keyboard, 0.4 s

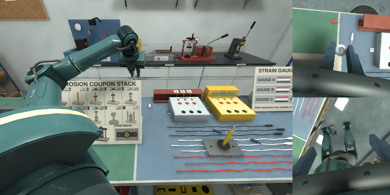R 291 54 55, 0 100 0, 72 0 -69, 110. L -56 243 572, 5 88 48, 99 1 -13, 22. Base. Head 44 34. Camera 504, 0 56 83, 100 0 0

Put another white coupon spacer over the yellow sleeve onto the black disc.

L> d93 f3 s32 e12 x9
